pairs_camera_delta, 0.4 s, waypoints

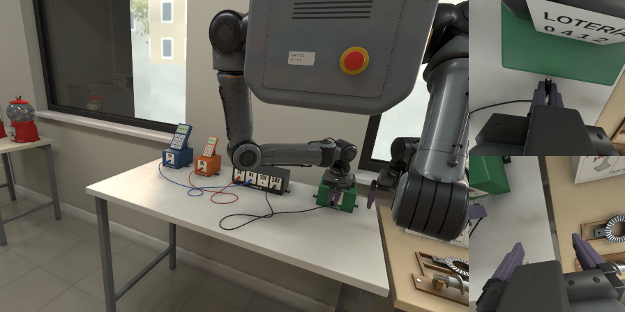R 487 165 819, 1 88 48, 91 19 -37, 94. L 374 175 979, -4 93 38, 91 19 -37, 11. Base. Camera 1284, 7 -95 -30

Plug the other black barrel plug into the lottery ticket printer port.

R: position x=+0 y=+0 z=+0 | L: position x=+12 y=-1 z=+6 rotation rx=+0.1 ry=-0.4 rz=-0.3 grip=-11 | base forward=+0 left=+0 turn_left=+0.0
